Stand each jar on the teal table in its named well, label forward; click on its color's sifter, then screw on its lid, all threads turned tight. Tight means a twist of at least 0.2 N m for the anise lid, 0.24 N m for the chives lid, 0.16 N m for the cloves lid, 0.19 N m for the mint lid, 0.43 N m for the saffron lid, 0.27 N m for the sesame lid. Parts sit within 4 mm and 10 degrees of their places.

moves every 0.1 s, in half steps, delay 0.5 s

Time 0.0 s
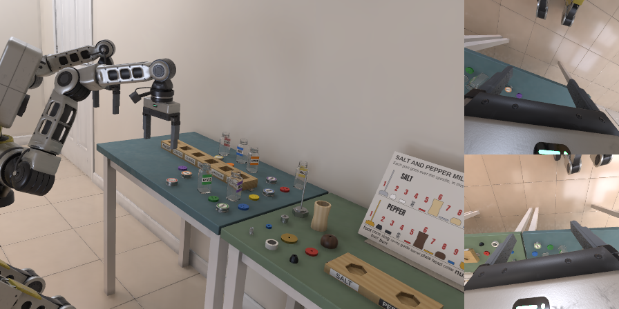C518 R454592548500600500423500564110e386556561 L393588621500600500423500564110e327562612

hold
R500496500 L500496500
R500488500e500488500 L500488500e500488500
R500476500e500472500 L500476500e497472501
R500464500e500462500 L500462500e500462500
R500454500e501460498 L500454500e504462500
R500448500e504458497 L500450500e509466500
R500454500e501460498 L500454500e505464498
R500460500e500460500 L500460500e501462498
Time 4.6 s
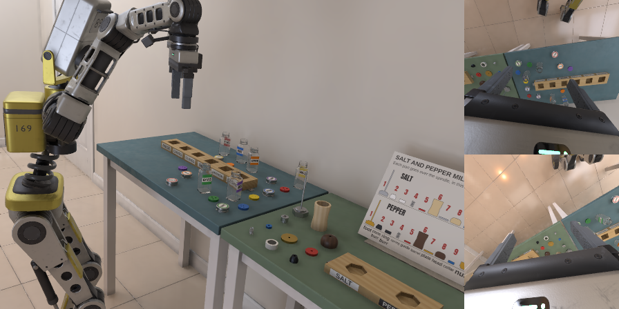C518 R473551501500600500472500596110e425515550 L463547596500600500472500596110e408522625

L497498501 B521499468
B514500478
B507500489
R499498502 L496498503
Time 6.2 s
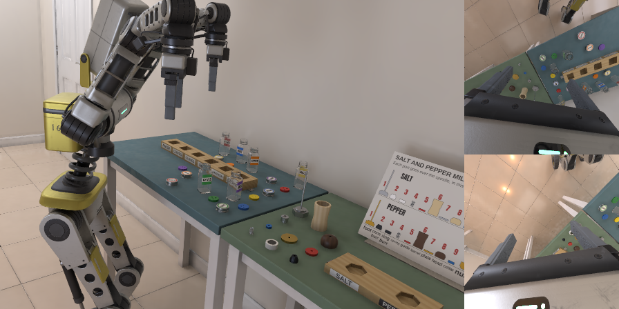C518 R471551478500600500500500600110e438515539 L489554573500600500489500599110e441520622

L521620524500446500500e531526522
L521620524500446500500e540536522
L520616523500446500500e546544523
L518610522500448500500e544546520
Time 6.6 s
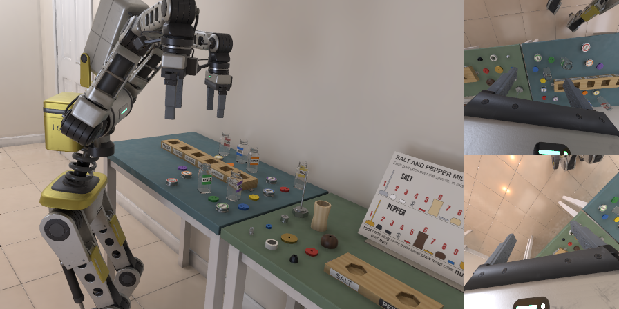C518 R471551478500600500500500600110e438515539 L494578578500600500454500589072e448522634

L515590519500458500500e536544518
L512566515501466498500e527536513
L512538515501466498500e519528516
L516518517500460500500e511516514
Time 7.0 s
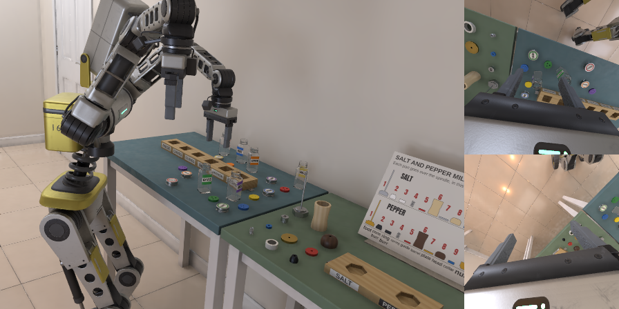C518 R471551478500600500500500600110e438515539 L498605583500600500422500562072e457530639

L523508525500442500500e508514520
L529504532500424500500e511518528
L534502539500410500500e512522535
L537500543500404500500e507516530
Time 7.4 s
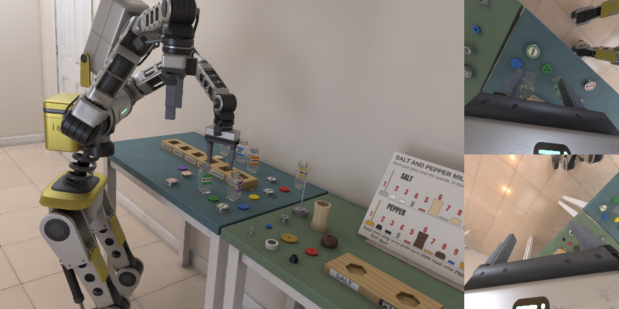C518 R471551478500600500500500600110e438515539 L501621587500600500407500537072e464538642

L535500542500404500500e506516528
L532502539500410500500e507520526
L527510531501428498500e510522521
L518516522500450500500
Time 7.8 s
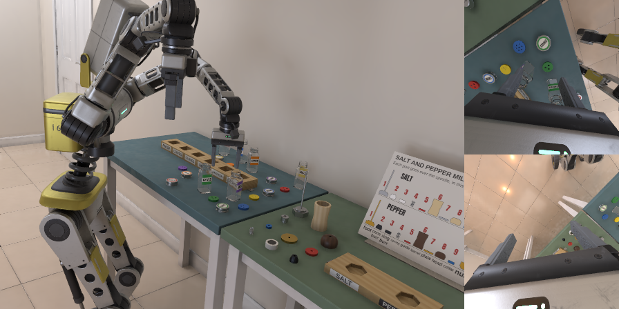C518 R471551478500600500500500600110e438515539 L507622594500600500402500482072e466542648

L512518513500472500500
L504518504500488500500
L500512500500496500500
L500506500
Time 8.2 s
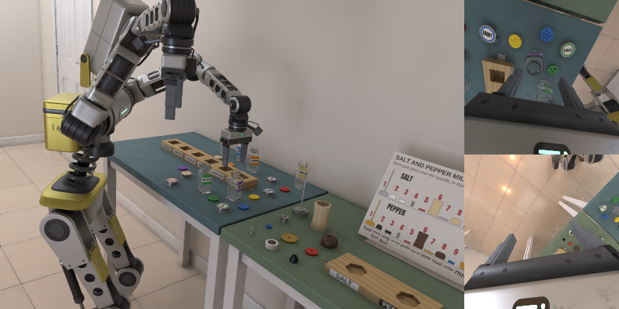C518 R471551478500600500500500600110e438515539 L514623602500600500433500426072e468547653

L500504500
hold
hold
hold
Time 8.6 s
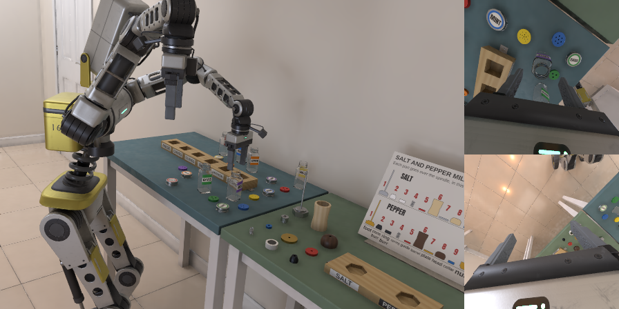C518 R471551478500600500500500600110e438515539 L516626604500600500444499417072e469548654

L501510498500502500500
L503522499500504500500e508520502
L503542499500504500500e513534505
L503558499500504500500e515540501
L502566501
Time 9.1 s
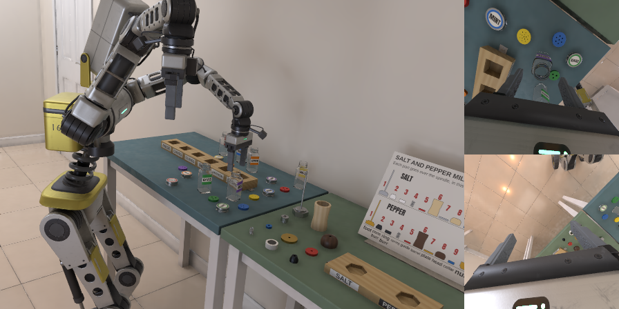C518 R471551478500600500500500600110e438515539 L516627604500600500444500417072e469549654

L500564500
L500548500
L500530500
L500514500
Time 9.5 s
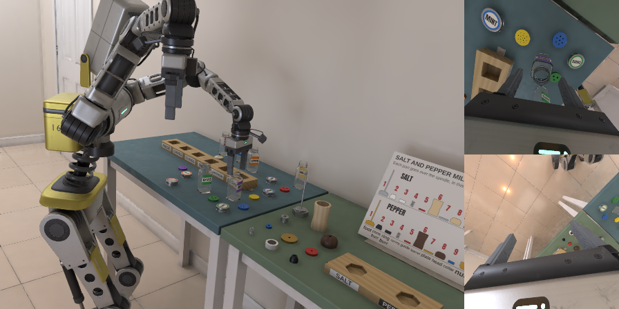C518 R471551478500600500500500600110e438515539 L516634604499600500442499419072e471555654

hold
hold
L500498500500500500464
hold
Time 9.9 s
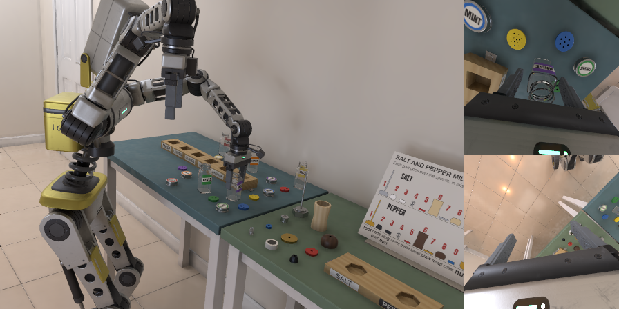C518 R471551478500600500500500600110e438515539 L517646604499600500441500419072e473561653

L500500500
hold
hold
hold
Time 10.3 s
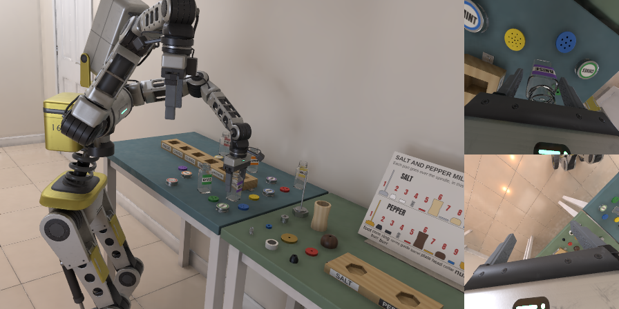C518 R471551478500600500500500600110e438515539 L516647604500600500441500419061e473561653

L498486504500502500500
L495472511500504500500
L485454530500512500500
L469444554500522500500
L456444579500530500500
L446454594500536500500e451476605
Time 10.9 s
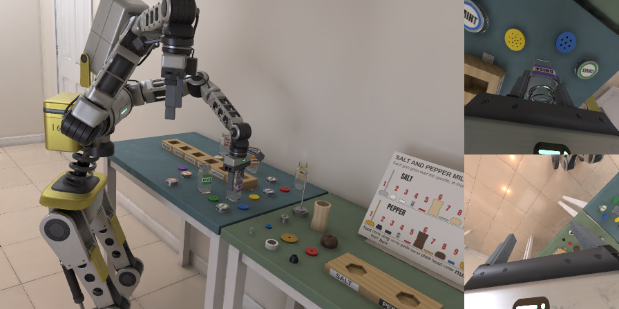C518 R471551478500600500500500600110e438515539 L516646604500600500441500419046e473560653

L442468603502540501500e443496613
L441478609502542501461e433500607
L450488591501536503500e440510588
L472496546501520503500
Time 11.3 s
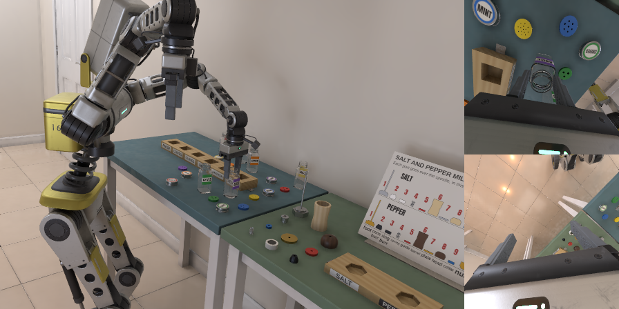C518 R471551478500600500500500600110e438515539 L510635615500600500429500429047e467552667

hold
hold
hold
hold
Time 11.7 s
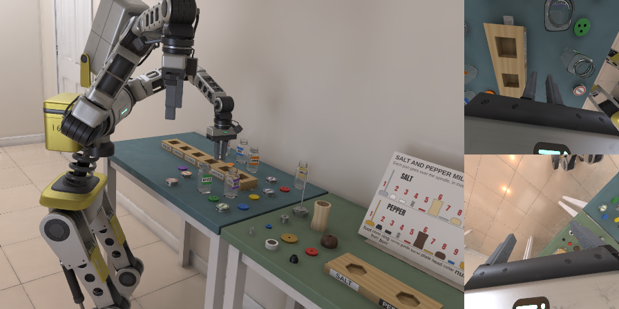C518 R471551478500600500500500600110e438515539 L498629637501600500412500453000e453552690

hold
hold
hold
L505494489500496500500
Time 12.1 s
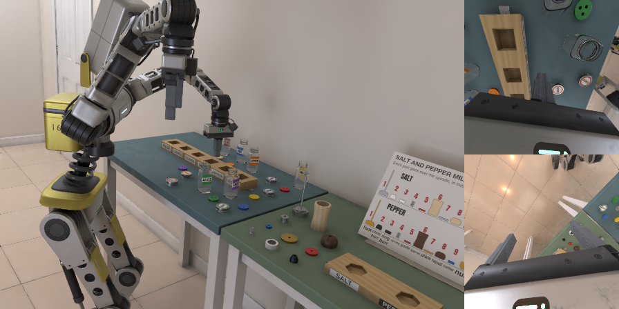C518 R471551478500600500500500600110e438515539 L497629639500600500410500455000e453553691

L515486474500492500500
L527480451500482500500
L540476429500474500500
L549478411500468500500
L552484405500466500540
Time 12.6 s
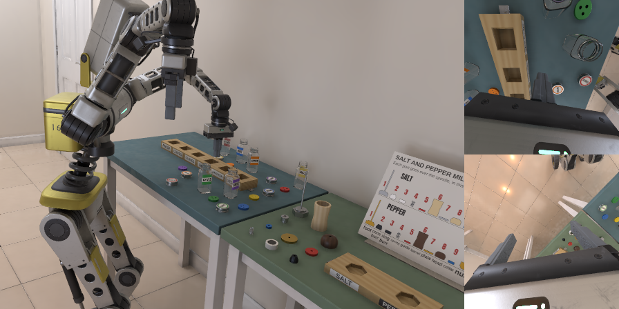C518 R471551478500600500500500600110e438515539 L497629638500600500411500454000e453552690

L542496420498470499540
L531508444498478499540
L519514467499488497532e514504462
L510516485
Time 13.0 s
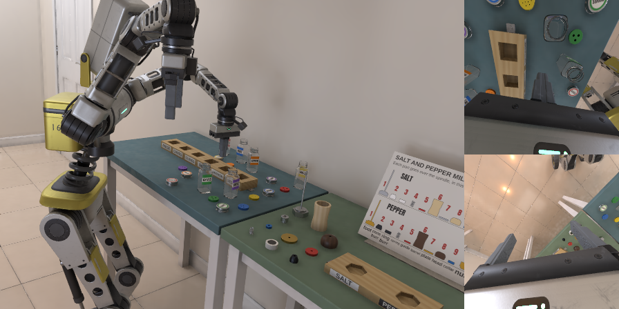C518 R471551478500600500500500600110e438514539 L506624623500600500421500439000e462550677

L504512497500498500500
L500508500
L500504500
hold
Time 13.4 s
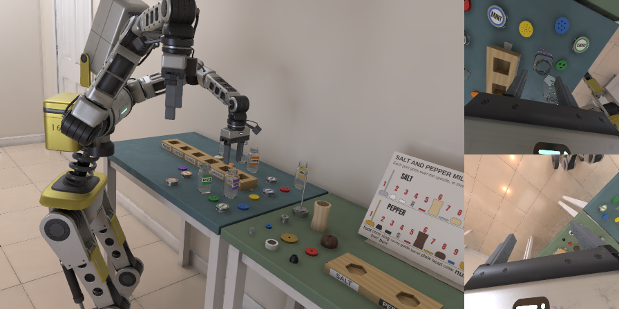C518 R471551478500600500500500600110e438514539 L513625610500600500433500426072e468551663

hold
L499510502500502500500
L499524502500504500500
L499542502500504500500
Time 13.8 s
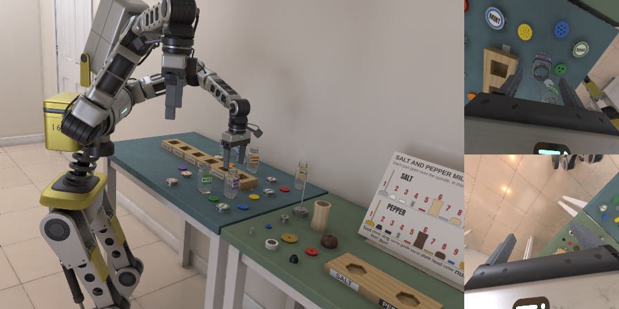C518 R471551478500600500500500600110e438514539 L513627609500600500433500425072e469552662

L499558502
L500566500500502500500
L500564500
L500548500
L500528500
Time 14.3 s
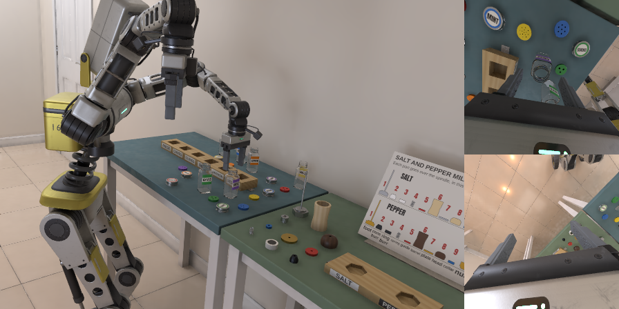C518 R471551478500600500500500600110e438514539 L513630609500600500432500427072e470555662

L500512500
L500504500
hold
L500500500500500500464
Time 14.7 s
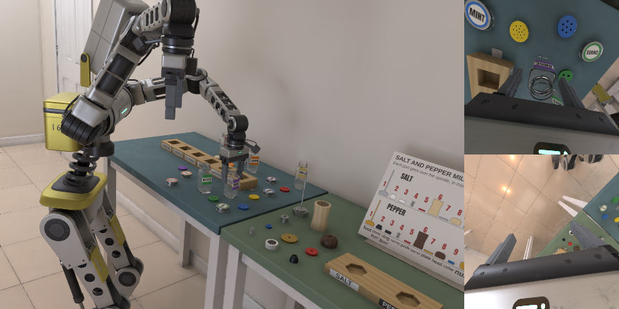C518 R471551478500600500500500600110e438514539 L513644609499600500431500427072e472562661

hold
hold
hold
hold
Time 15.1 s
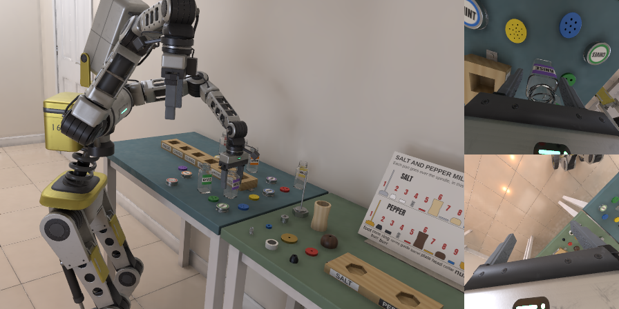C518 R471551478500600500500500600110e438514539 L513647609500600500431500427072e472562661

hold
L499486502
L496472507500504500500
L484456528500512500500
L470448550500518500500e469460556
L457454577500528500500e456462579
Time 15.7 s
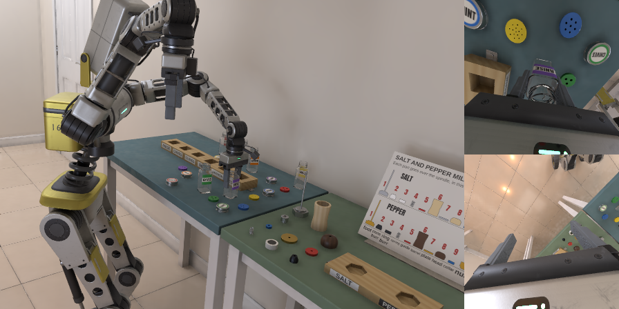C518 R471551478500600500500500600110e438514539 L513647609500600500431500427046e472563661

L448466595500536500500e445474596
L443478604500538500500e436488600
L441486605499540502500e427510604
L441490605501540503500e422530602
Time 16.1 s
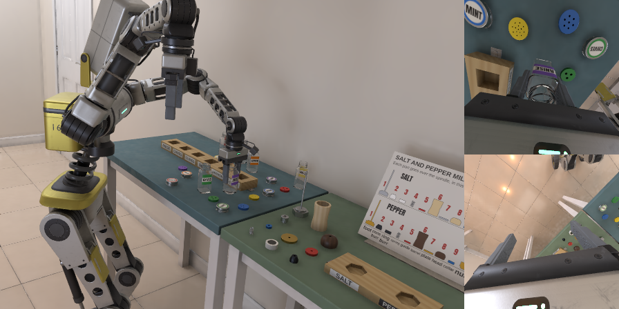C518 R472551478500600500500500600110e438515539 L511640614500600500427500432046e468556668

L441492605502540501500e413536593
L441494605502540501500e405550587
L442496607502540501500e397554576
L441496609502540501500e391552561
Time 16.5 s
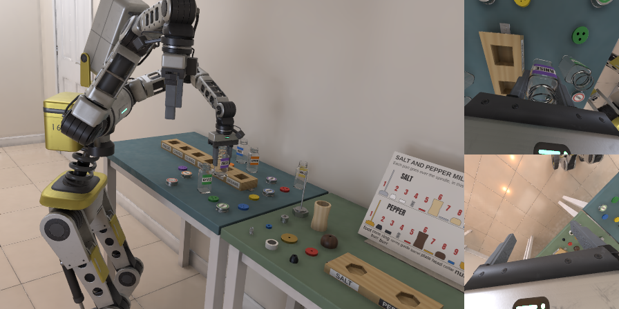C518 R471551478500600500500500600110e438515539 L499633634501600500411501454046e454554691

L440496606502540501500e388560549
L442496607502540501500e388566536
L441496609501540503500
L441496609501540503500
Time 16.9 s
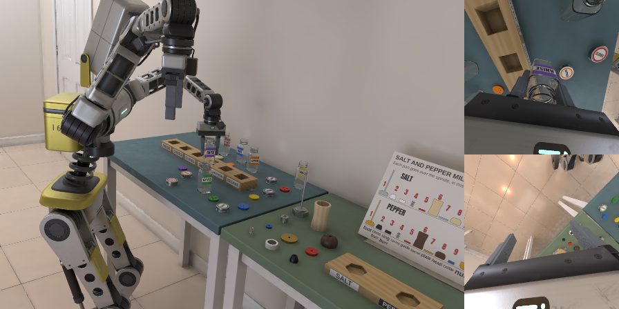C518 R471551478500600500500500600110e438515539 L486631657500600500401500483046e433564710

L442496607502540501500
L442496607502540501500
L439496608502540501500e425546485
L439496608502540501500e432526484
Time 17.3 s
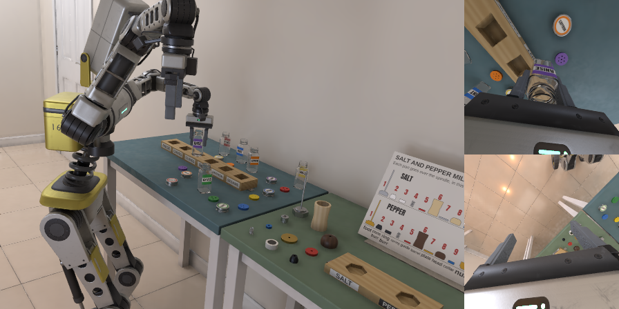C518 R471551478500600500500500600110e438515539 L473630681501600500401501514046e407578718

L442496607501538503500e437496486
L443496604501536503500e447474489
L449498593502534501500e458474490
L461506572502526501500e477492493
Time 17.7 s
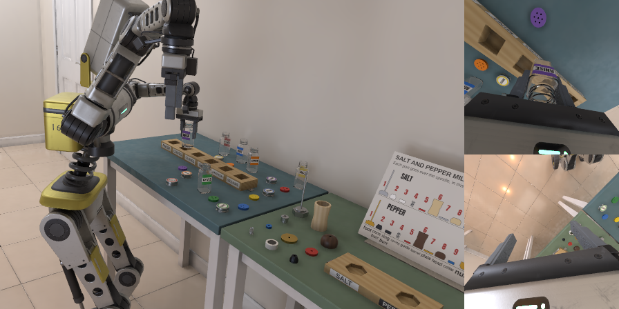C518 R471551478500600500500500600110e438515539 L460630704500600499410501543046e388590716

L475512550502518501500e487498495
L487514527502510501500
L494512513
L497508505
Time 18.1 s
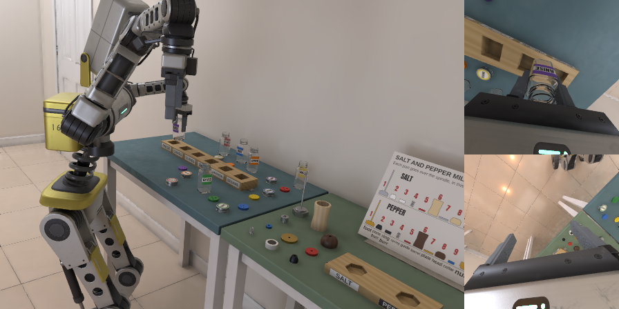C518 R471551478500600500500500600110e438514539 L447629726500600499426501567046e376587713

L499506502500500500500
hold
hold
hold
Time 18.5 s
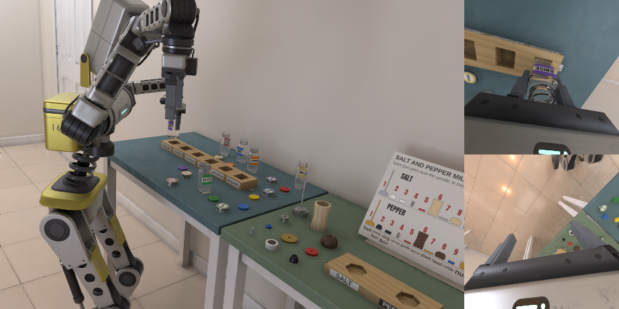C518 R471551478500600500500500600110e438515539 L442631736500600500434500576046e374587713

L502512501
L504526504500502500500
L504538504
L504544502
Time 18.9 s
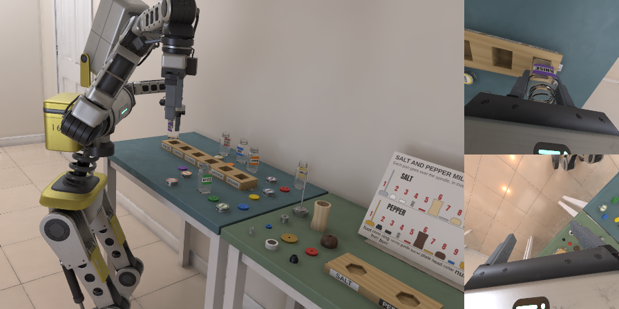C518 R471551478500600500500500600110e438515539 L442633736500600500434500576046e374587713

L500540500e496506498
L496534503e496506498
L496520503e498502499
Le498500499
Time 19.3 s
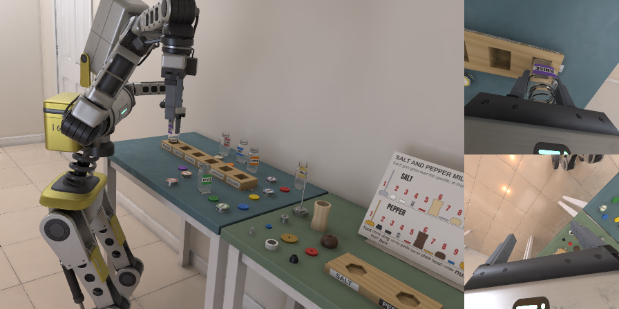C518 R471551478500600500500500600110e438515539 L442638737500600500435500576046e375587713

hold
hold
L496500503499500502518
hold
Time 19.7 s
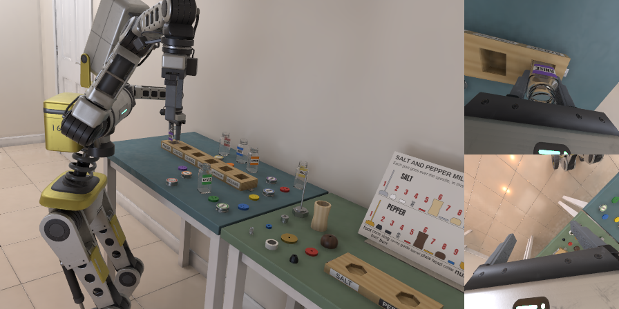C518 R471551478500600500500500600110e438515539 L443645736501600500435501576046e375587713

L497500501502500501500
hold
L500496500
L501486498
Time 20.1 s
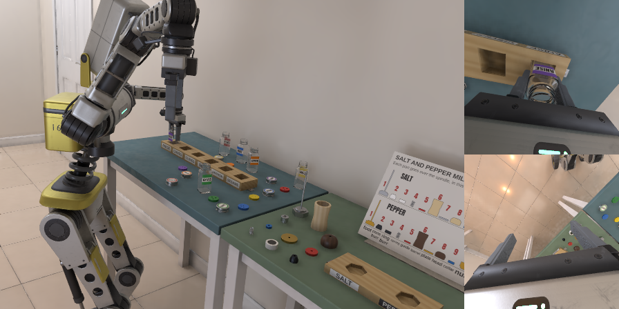C518 R471551478500600500500500600110e438515539 L443645737500600499435501576063e375587713

L501470498
L500440500
L502414501
L513402500500498500500
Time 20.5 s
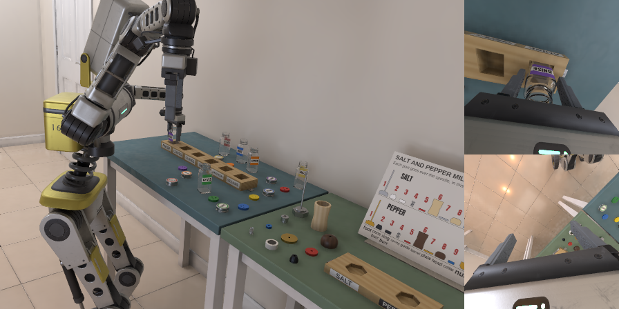C518 R471551478500600500500500600110e438515539 L442645737500600500435500576064e374587713

L532404498500494500508e541470516
L567436496499490502500e565466522
L598472493499486502500e592476522
L616496491500484500500
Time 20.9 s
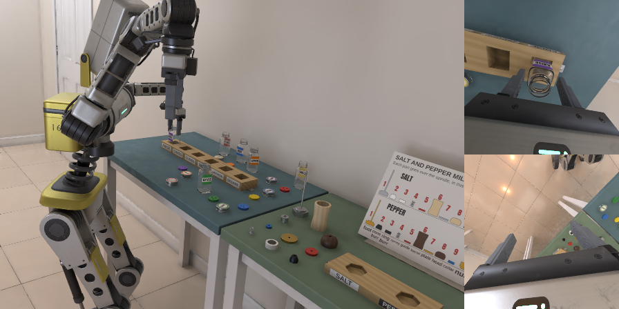C518 R471551478500600500500500600110e438515539 L443632737500600500435500576064e375586713

L623504492501484498500
L624508493500482500500
L624510493500482500500
L622512494501484498500
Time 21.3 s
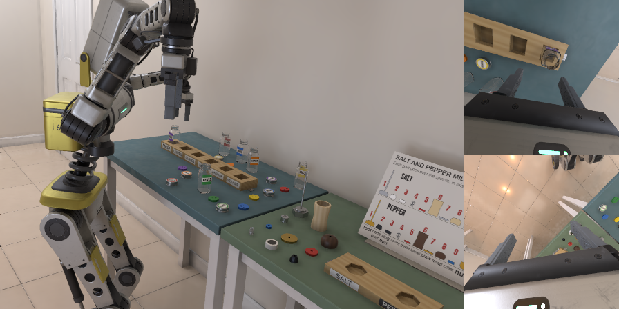C518 R471551478500600500500500600110e438514539 L456618736500600500430500571072e389580717

L613514494501484498500
L587522497503486499500
L559528498503492499500
L530526502501496498500
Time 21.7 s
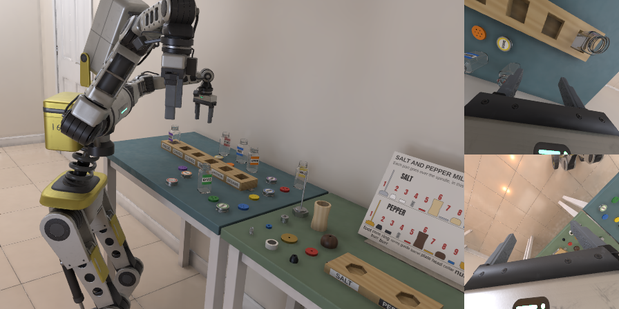C518 R471551478500600500500500600110e438514539 L484619734499600499421500561072e415577717

L513520502501498498500
L504512502
L502506501
L500504500
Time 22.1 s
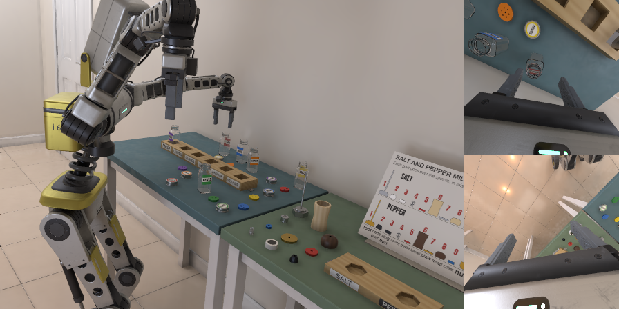C518 R472551478500600500500500600110e438514539 L503623733499600499416500553072e436577710

hold
hold
hold
L501510498
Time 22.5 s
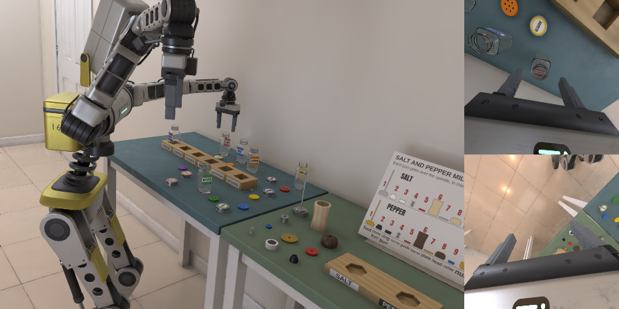C518 R471551478500600500500500600110e438514539 L505626733500600500415500553072e437578709

L501524498
L503542499
L503558499
L501566498
L500564500
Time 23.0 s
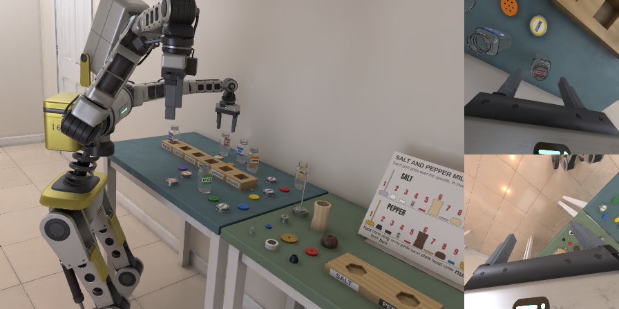C518 R471551478500600500500500600110e438514539 L505627733500600500415500553072e437578709

L500548500
L501528498
L501512498
hold
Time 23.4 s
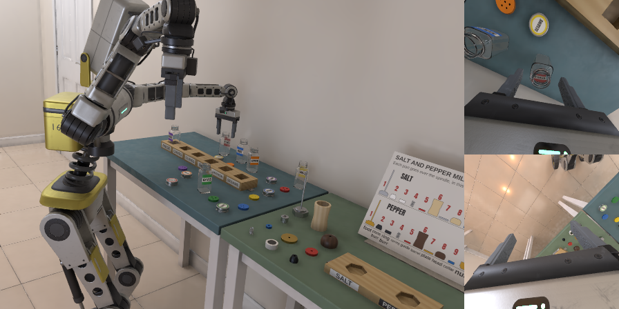C518 R471551478500600500500500600110e438514539 L505638733500600500415500553072e437582709

hold
L499500502500500500464
hold
hold
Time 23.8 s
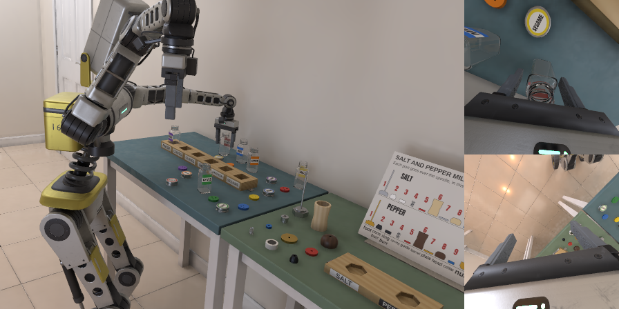C518 R471551478500600500500500600110e438514539 L505647732500600500415500553072e438585709

hold
hold
hold
hold
hold
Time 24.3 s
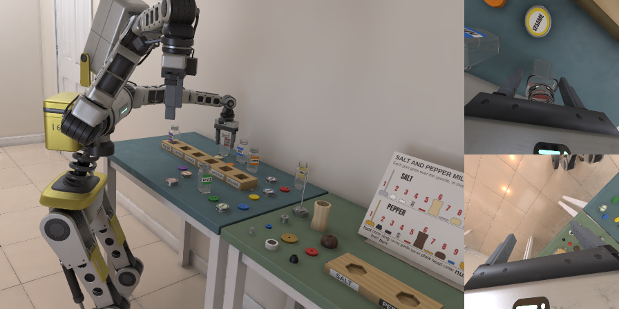C518 R471551478500600500500500600110e438514539 L505647733500600500415500553072e438585709

hold
hold
L499486497500496500500
L496472494500488500500
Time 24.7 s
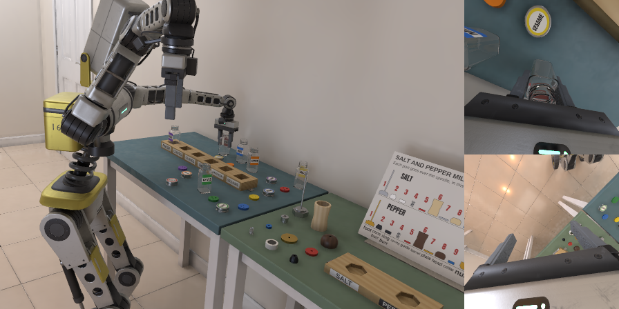C518 R471551478500600500500500600110e438514539 L505647733500600500415500553046e438585709

L489462486500466500500
L479458476500442500500
L470464467500420500500
L464474460500404500500
L463480457500398500500
L461482458497398501500
